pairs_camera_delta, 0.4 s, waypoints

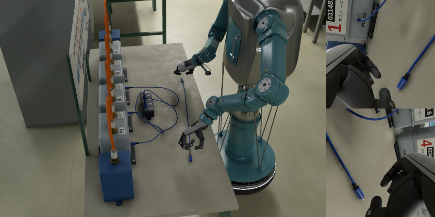R 112 -192 2056, -6 32 95, -99 8 -9, 13, tips 18 27 106, 17 67 107, 7 44 74. L 124 183 1599, 2 99 10, 100 -3 2, 12, tips 17 -28 106, 17 -66 108, 6 -43 74. Base. Camera 1204, -1 -78 -63

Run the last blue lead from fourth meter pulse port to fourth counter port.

R: position x=-1 y=-7 z=+6 rotation rx=+0.5 ry=-0.7 rz=+0.1 grip=+1 thumb thumb_x=+0 thumb_y=+0 thumb_z=+0 index index_x=+0 index_y=-1 index_z=+0 middle middle_x=+0 middle_y=+0 middle_z=+0 | L: position x=+0 y=+1 z=-1 rotation rx=+0.5 ry=-0.2 rz=+0.1 grip=+1 thumb thumb_x=+0 thumb_y=+0 thumb_z=+0 index index_x=+0 index_y=-1 index_z=-1 middle middle_x=+0 middle_y=+0 middle_z=+0 | base forward=+0 left=+0 turn_left=+0.0
